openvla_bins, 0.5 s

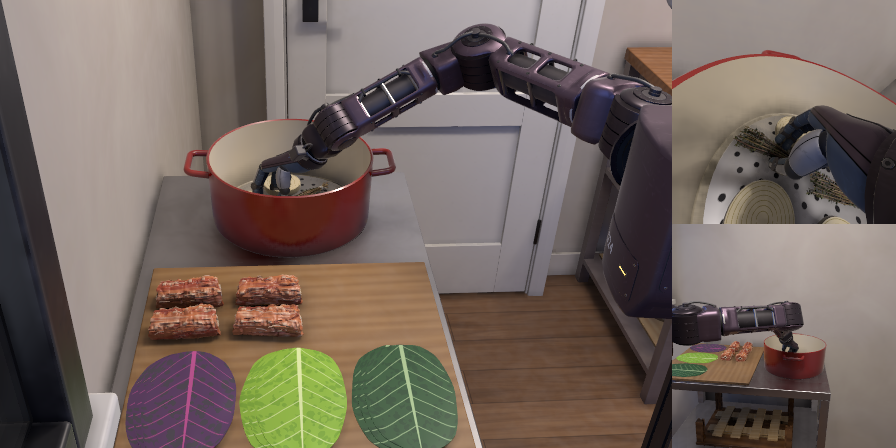R -121 -33 1357, -24 92 30, -75 -37 55, 19, tips 13 24 104, 20 57 105, 6 55 105, -8 35 50, -18 34 45. Base. Camera 763, 2 -84 -55

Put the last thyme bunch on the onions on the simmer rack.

128 136 134 128 128 128 74 128 121 129 128 133 129 128 133 129 128 128 128 128 128 128 128 128 128
